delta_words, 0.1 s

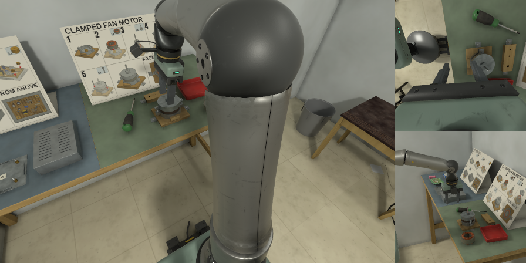R -99 381 505, -15 99 -8, -47 0 88, 54. Base. Camera 539, 0 74 67, 100 0 0

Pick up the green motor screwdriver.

R left 20 down 6 near 1 tipaway 3 ccw 25 tipright 3 B500500500
